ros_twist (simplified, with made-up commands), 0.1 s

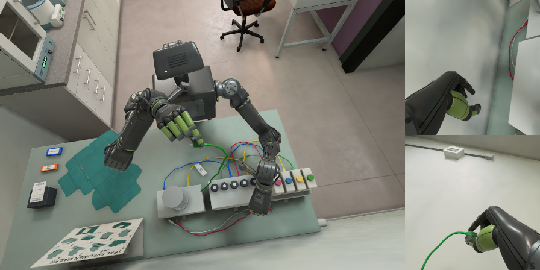R 440 45 759, 84 48 -26, 23 13 97, 2, tips 16 35 124, 16 57 125, 7 45 63, -10 43 56, -22 42 51. L 583 247 284, 22 28 -93, -77 64 1, 13, tips 15 -27 124, 15 -67 125, 6 -43 74, -10 -40 66, -22 -39 60. Base. Camera 618 59 1175, -42 -1 -91, 14 99 -7

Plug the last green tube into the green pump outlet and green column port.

right_twist: {linear: {x: 0.000, y: 0.000, z: 0.000}, angular: {x: 0.00, y: 0.00, z: 0.00}}
right_gripper: {position: 0.000}
right_thumb: {thumb_x: 0.000, thumb_y: 0.000, thumb_z: 0.000}
right_index: {index_x: 0.000, index_y: 0.000, index_z: 0.000}
right_middle: {middle_x: 0.000, middle_y: 0.000, middle_z: 0.000}
right_ring: {ring_x: 0.000, ring_y: 0.000, ring_z: 0.000}
right_little: {little_x: 0.000, little_y: 0.000, little_z: 0.000}
left_twist: {linear: {x: 0.000, y: 0.000, z: 0.000}, angular: {x: 0.00, y: 0.00, z: 0.00}}
left_gripper: {position: 0.013}
left_thumb: {thumb_x: 0.000, thumb_y: 0.000, thumb_z: 0.000}
left_index: {index_x: 0.000, index_y: 0.000, index_z: 0.000}
left_middle: {middle_x: 0.000, middle_y: 0.000, middle_z: 0.000}
left_ring: {ring_x: 0.000, ring_y: 0.000, ring_z: 0.000}
left_little: {little_x: 0.000, little_y: 0.000, little_z: 0.000}
cmd_vel: {linear: {x: 0.000, y: 0.000}, angular: {z: 0.00}}
